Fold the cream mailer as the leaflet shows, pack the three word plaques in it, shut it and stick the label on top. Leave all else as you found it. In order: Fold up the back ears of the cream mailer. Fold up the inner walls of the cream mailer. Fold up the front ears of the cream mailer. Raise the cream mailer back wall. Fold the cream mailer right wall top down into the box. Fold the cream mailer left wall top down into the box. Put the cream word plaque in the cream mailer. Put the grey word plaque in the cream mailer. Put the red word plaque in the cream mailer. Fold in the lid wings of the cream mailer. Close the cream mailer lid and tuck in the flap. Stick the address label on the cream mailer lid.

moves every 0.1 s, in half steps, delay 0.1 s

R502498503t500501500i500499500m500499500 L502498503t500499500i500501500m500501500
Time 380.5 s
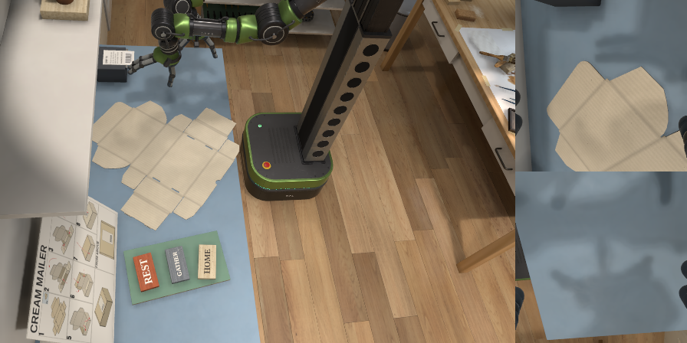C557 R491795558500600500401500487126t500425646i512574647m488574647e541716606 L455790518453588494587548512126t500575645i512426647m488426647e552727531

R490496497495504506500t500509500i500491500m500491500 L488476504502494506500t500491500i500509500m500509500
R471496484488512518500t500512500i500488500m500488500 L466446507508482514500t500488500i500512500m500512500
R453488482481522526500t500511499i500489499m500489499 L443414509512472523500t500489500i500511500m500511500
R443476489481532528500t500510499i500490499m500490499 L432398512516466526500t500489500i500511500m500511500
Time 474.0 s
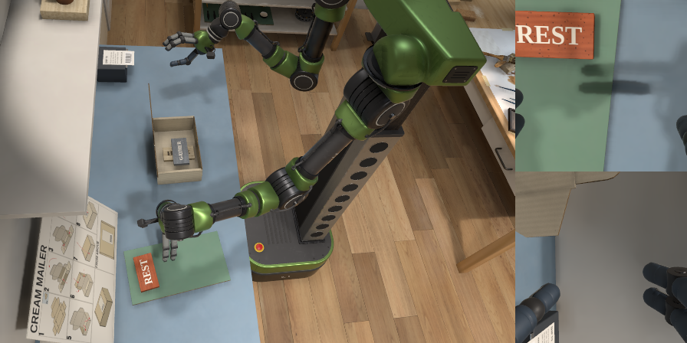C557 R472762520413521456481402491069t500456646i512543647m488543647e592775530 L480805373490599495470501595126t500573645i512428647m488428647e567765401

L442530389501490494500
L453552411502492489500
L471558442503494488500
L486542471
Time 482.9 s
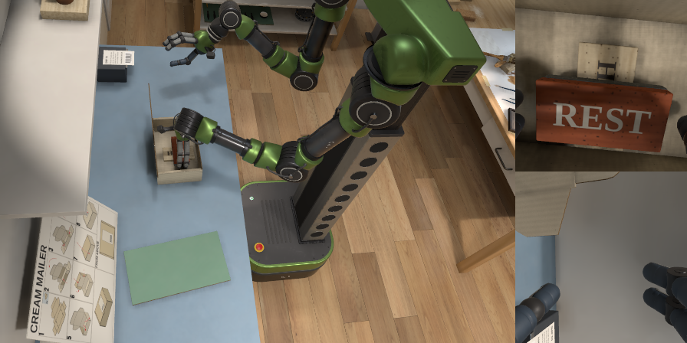C557 R472762520413521456481402491069t500456646i512543647m488543647e592775530 L485817464493600496480503598126t500574645i512428647m488428647e576770428

L510412476498500511500
L514416455498500511500
L518426436499500508500
L524444424495500514500t500490501i500508500m500507500
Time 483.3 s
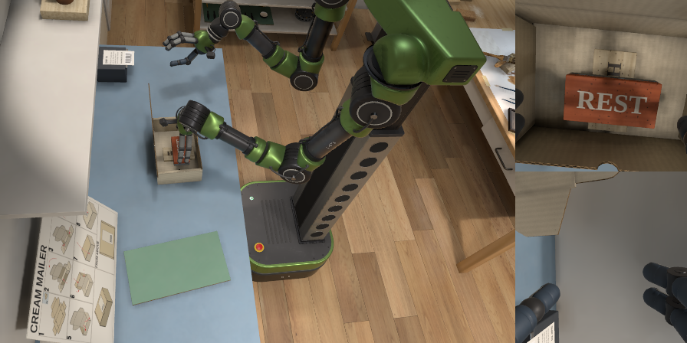C557 R472762520413521456481402491069t500456646i512543647m488543647e592775530 L486804460487599495480502598126t500574645i512428647m488428647e578771427

L532470421490502524500t500487501i500511500m500511500
R498496477500504500500t500505500i500495500m500495500 L541490424486502535500t500488500i500511499m500510499
R496492439500508500500 L547504424482504543500t500490499i500510499m500510499
R491490398501514502500t500505500i500495500m500495500 L549506425480504544500t500490499i500511499m500510499
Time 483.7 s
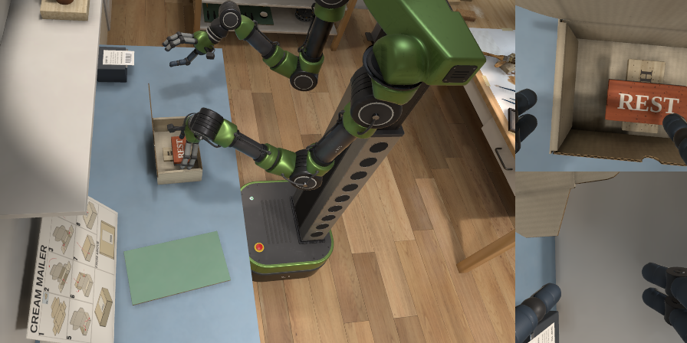C557 R472762518412521456481402491065t500459646i512541647m488541647e592775530 L490799448474596491481504598103t500560646i512441647m488439647e586773424

R488488373501516502500t500505500i500495500m500495500 L549508425479504547500t500489500i500512500m500511500
R484488361502520499500t500505500i500495500m500495500 L540526436483502532500t500498500i500502500m500501500
R483488357502522496500t500505500i500495500m500495500 L526558454491500509500t500494500i500505500m500504500
R485492356501526492500t500506499i500495499m500495499 L510590476500498483500t500496500i500504500m500505500
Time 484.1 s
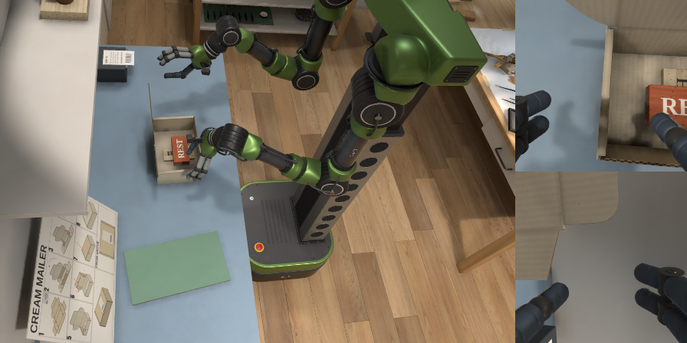C557 R469761500409522465480402492053t500465646i512535647m488535647e590775531 L497801436454587483481509598085t500551645i512450646m488448647e607775421

R485494356503530488500t500502500i500498500m500498500 L500612490505496466500m500505500
R490496379503526488500 L496610495506496461500m500501500
R496496419503518490500t500499500 L499594498507496465500t500494500i500504500m500503500
L502566499504496475500t500499500i500501500m500502500
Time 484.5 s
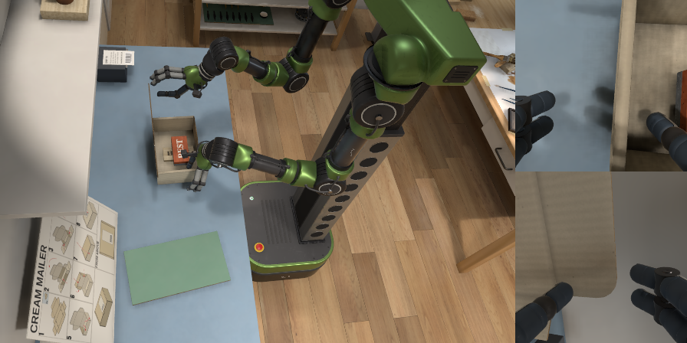C557 R466760479406528479473404494048t500468646i512532647m488532647e579774525 L497818434468593484481510598076t500547645i512454646m488452647e605775421

L504536502502498486500t500501500
Li500499500
hold
Lt500503500
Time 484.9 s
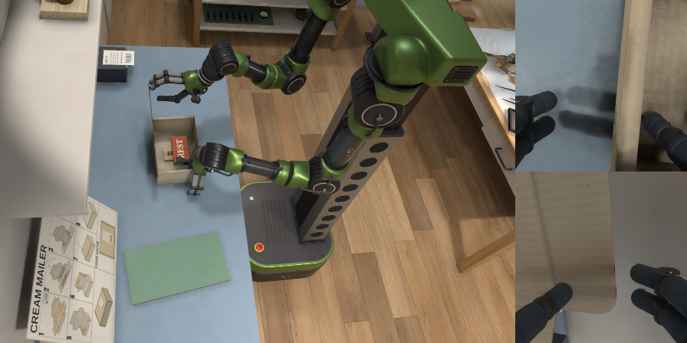C557 R466760476406529482472404494048t500467645i512532647m488532647e575774522 L497824434476596485481510598073t500544645i512455646m488454647e600775421

hold
Lt500504500
Lt500505500
R498498501500500497500
R483496497502500489500t500504499i500496499m500497499 Lt500505501
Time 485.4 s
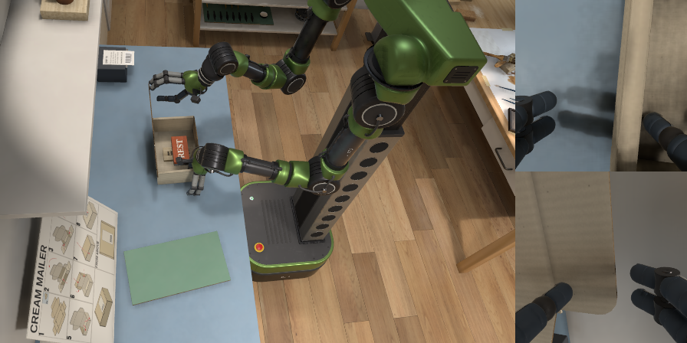C557 R466760476406529482471404494048t500467645i512532647m488532647e575774522 L497824434476596486481510598073t500544645i512455646m488454647e600775421

R469496495505500479500t500503500i500496500m500496500 Lt500506501
R469500495505500479500t500510500i500489500m500489500
R482508498503500483500t500505499i500496499m500496499
R494514502t500502500i500498500m500498500 Lt500507500
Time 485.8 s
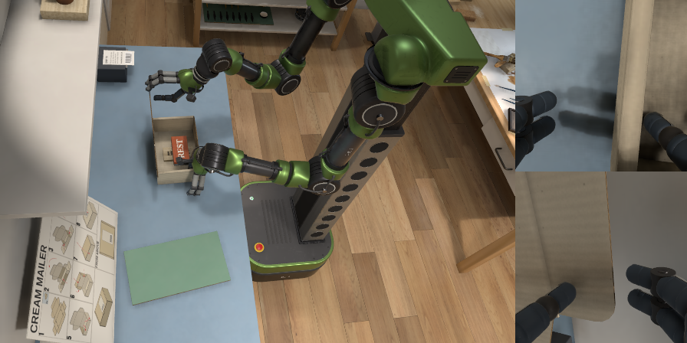C557 R463760475409537482464407493039t500472645i512527647m488528647e569772519 L497824434476596486481510598073t500545646i512455646m488454647e600775421

R502516503501500494500t500501500i500498500m500499500
R504516502501500494500t500509498i500492499m500492499 Lt500507500
R504516502t500502500i500498500m500498500 Lt500507500
R508510501t500508501i500491500m500491500 Lt500507500
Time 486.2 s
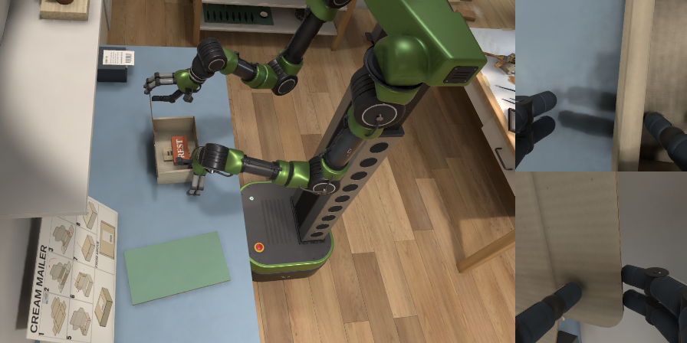C557 R462762475411541482460409492029t500477644i512523646m488523646e567772518 L497824434476596486481509598074t500546646i512455646m488454647e600775421

R512504503500500500500t500501501i500498500m500498500
R518498504500500503500t500508496i500491497m500492497
R519494506t500515493i500487495m500487495
R519494506t500516493i500487495m500487495
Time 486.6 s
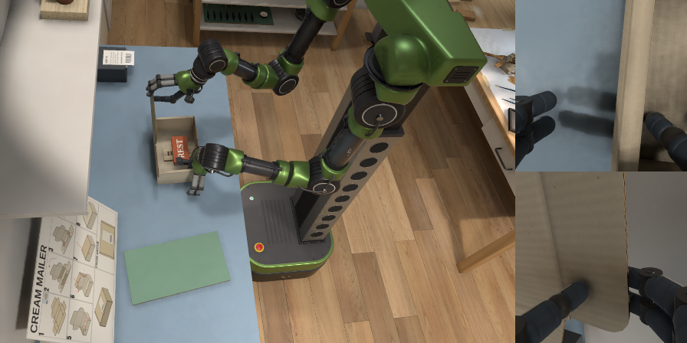C557 R464764475411542483459409492020t500482644i512519646m488519646e568772519 L497824434476596486481509598075t500546646i512455646m488454647e600775421

R516496506500500503500t500514495i500487496m500487496 Lt500507500
R515498504498500504500i500488496
R515498504m500489496 Lt500503500
R515498504498500504500t500510497i500488496m500488496
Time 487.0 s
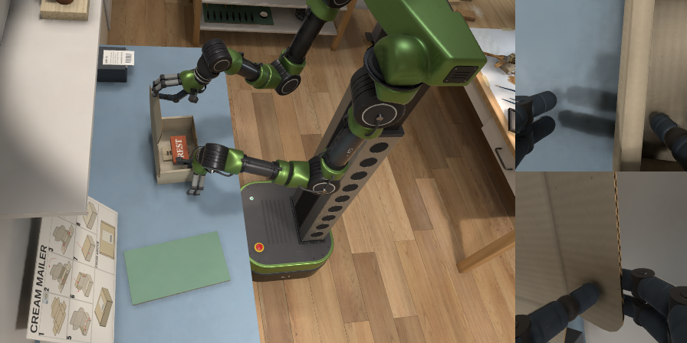C557 R466763476411541482459409492006t500490641i512512644m488513644e570773520 L497824434476596486481509598079t500551645i512455646m488454647e600775421

R517498503499500506500 Lt500501500
R521502505t500511496 Lt500499500
R529506506t500513495i500488495m500488495
R533510508498500504500 Lt500498500
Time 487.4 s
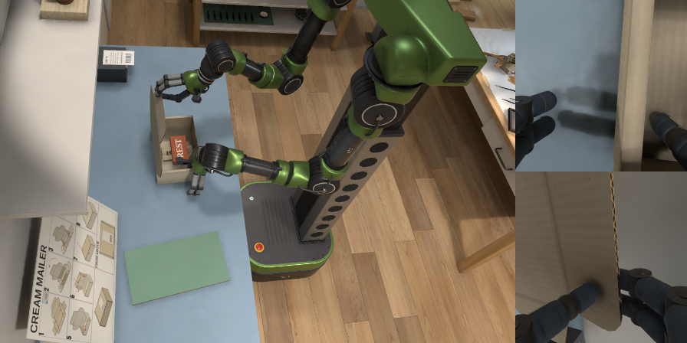C557 R469763476410540482461408492005t500489642i512511645m488512645e573773521 L497824434476596486481509598079t500551645i512455646m488454647e600775421

R535514507499500506500 Lt500497500
R529522506497500510500
R524528505496500515500i500487495m500487495 Lt500496500
R517538503495500524500 Lt500496501
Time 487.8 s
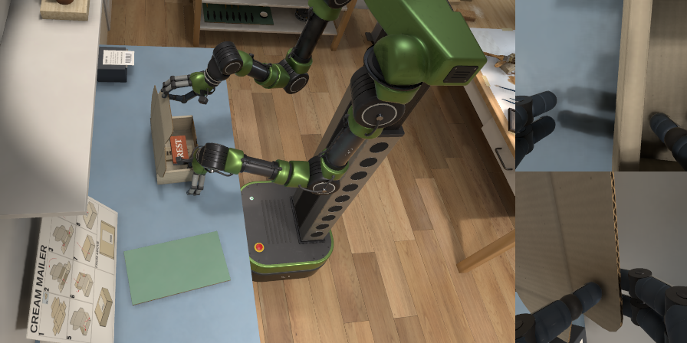C557 R473765477409538482463407493002t500492641i512511645m488512645e579774524 L497824435476596486481509598078t500550645i512455646m488454647e600775421

R514546502495500531500t500508497i500485494m500485494 Lt500496501
R511554502494500536500 Lt500495501
R508560501492500540500t500502500i500482492m500482492
R501564502492500543500
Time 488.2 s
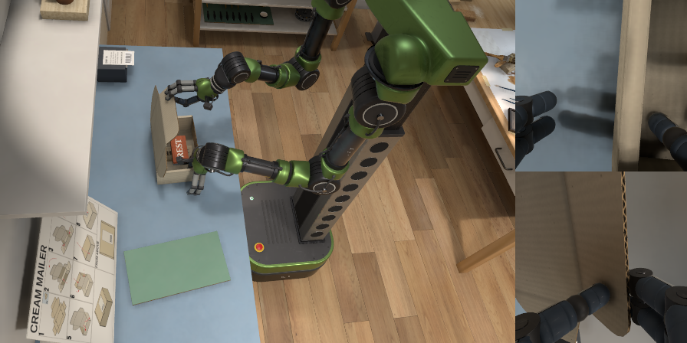C557 R476769478405523481477403496000t500499639i512512646m488513646e590775531 L497824435476596486481509598077t500548646i512455646m488454647e599775421

R494566499491500546500t500501501 Lt500496500
R489564498491500549500t500504499i500485493m500485493 Lt500495500
R488556497490500544500t500504498i500489495m500490495
R500526500497498520500t500502499i500496499m500497499
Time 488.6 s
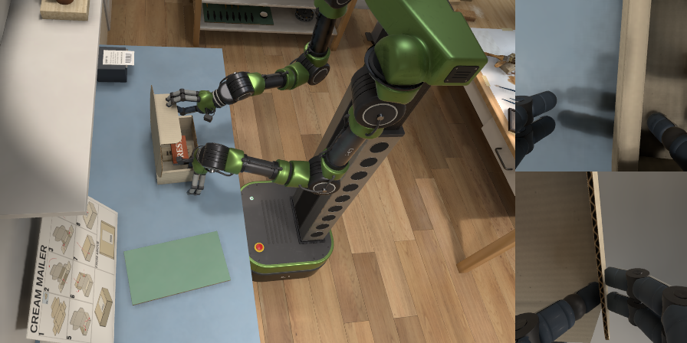C557 R475777478402498481502400500000t500494642i512510645m488510645e599774538 L497824435476596486481509598076t500547645i512455646m488454647e600775421

R514492502503498490500t500501499i500501500m500501500
R522464504508498467500t500500499i500502500m500502500
R525452504510500456500t500498499i500503499m500503499
R525446504509500451500t500496500i500503500m500503500
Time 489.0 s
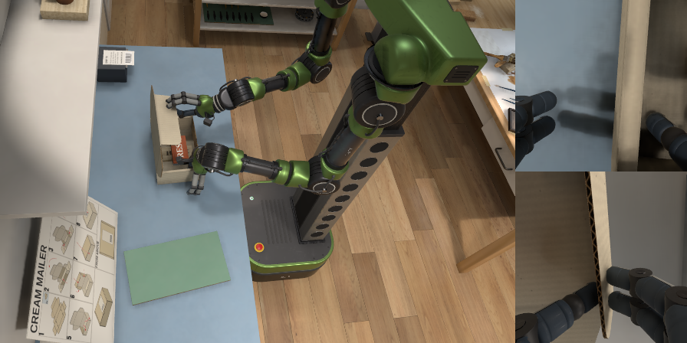C557 R476778478402494481506400501002t500494641i512513646m488513646e601774539 L497824435476596486481509598075t500547645i512455646m488454647e600775421

R530444508507498451500t500484503i500513500m500513501 L503500498497500502500
R545446524498496452500t500475504i500523500m500524501 L505474496495500511500t500496501
R558452542486494456500t500469503i500526500m500527500 L506442498494502522500
R557466552476496460500t500476502i500520500m500520500 L506408501492504533500t500499500
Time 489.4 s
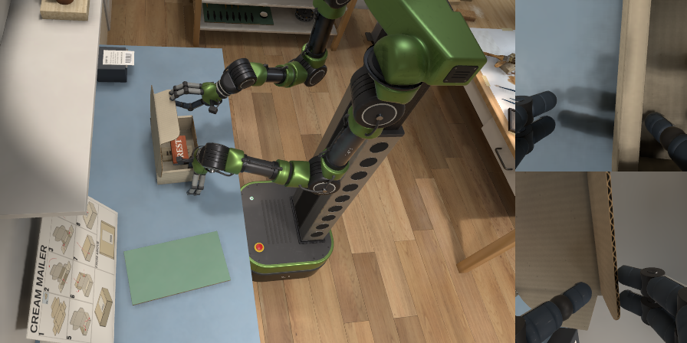C557 R480771480404521480479402497029t500479644i512525646m488525646e596775535 L497823434475596486481510598073t500545646i512455646m488454647e600775421

R547480552470500465500t500485500 L503392500490504541500t500503499
R529496548467504467500t500493500 L495396496492508543500
R513506542465508469500 L485406489494516539500t500503500
R504512539463510470500 L471424477499526533500
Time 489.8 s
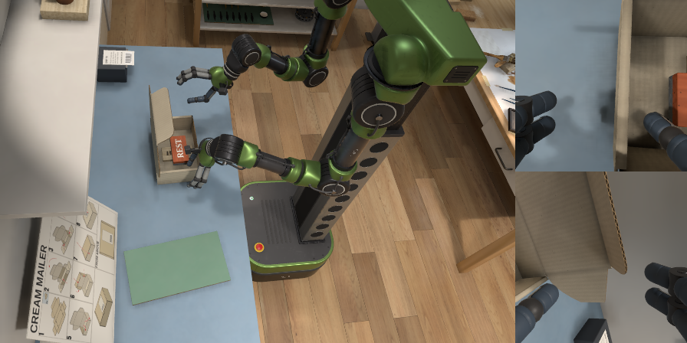C557 R488767487410537475460409511073t500455645i512544646m488545646e598775535 L497809434457588483481510598074t500545645i512455646m488454647e609775421

R498516538463512470500 L461440466501534526500
R499516540463512470500 L454448459505540524500
R499516540463512470500 L450452457505542521500
R502514540462512471500 L450452457505544521500
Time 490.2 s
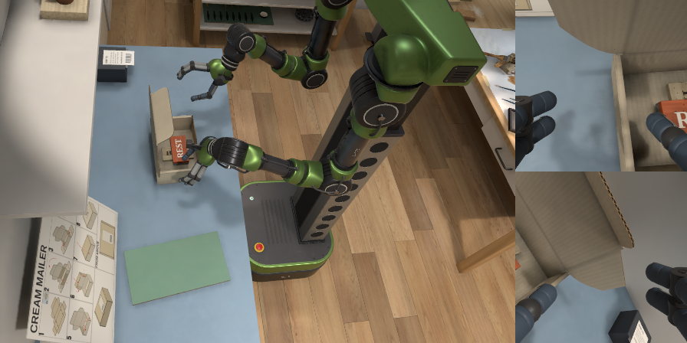C557 R488769493416546472447421531074t500454645i512545646m488545646e597775533 L491798430441580491496508600075t500547646i512455646m488454647e608775421

R498516538463514470500 L452456458504542519500
R485524528465516469500 L466466470503530515500
R467532516469520468500 L482480481
R453538507471522467500
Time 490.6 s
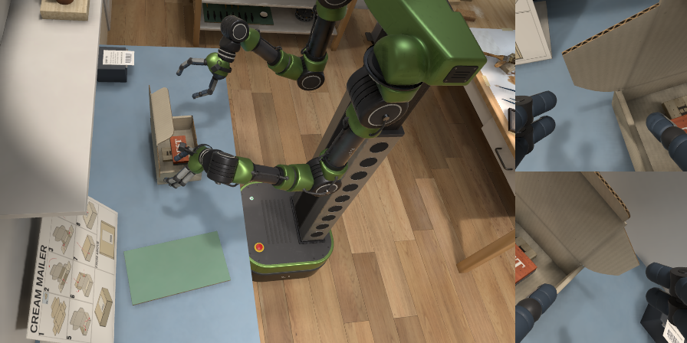C557 R488772499422553467438439549074t500454645i512545646m488545646e595775531 L483791424433573508517506598075t500547646i512455646m488454647e598775420

R448540503474522467500
R446540504474522467500
R446540504474524467500
R445540503473524465500
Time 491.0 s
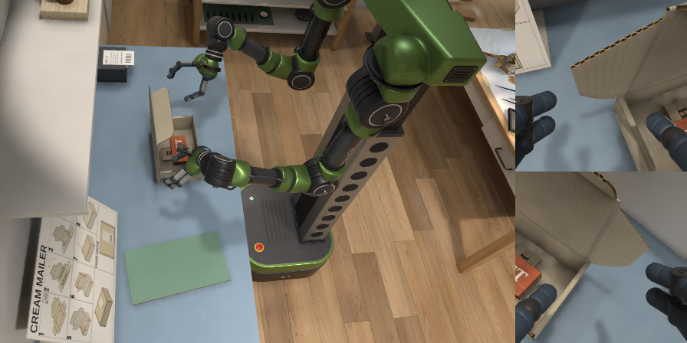C557 R480779500428562467436459565074t500454645i512545646m488545646e586775530 L482790423432572510520505598075t500547646i512455646m488454647e596775419

R445542503473524465500
R445540503471524467500
R448538503473522470500
R462528502481516477500
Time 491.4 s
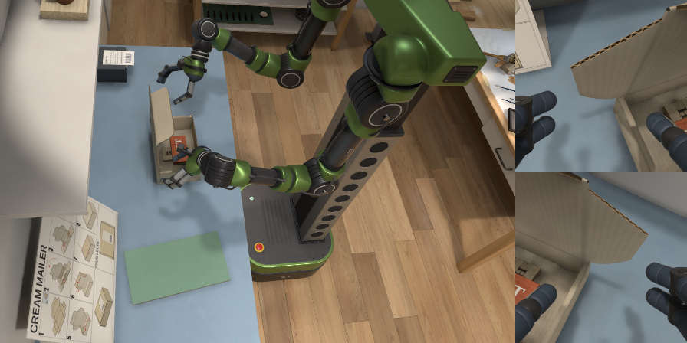C557 R471786500436569466439482577074t500454645i512545646m488545646e577774531 L482790423432572510520505598075t500547646i512455646m488454647e597775419

hold
hold
hold
hold
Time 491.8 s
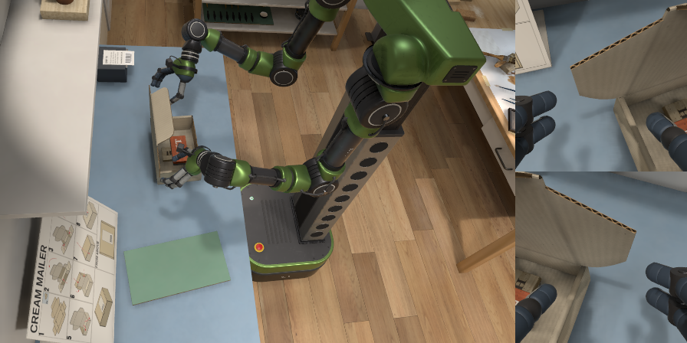C557 R466790501441573464444495582074t500454645i512545646m488545646e572774531 L482790423432573510520505598075t500547646i512455646m488454647e597775419

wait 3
L501500502
hold
L501500502
L501500502
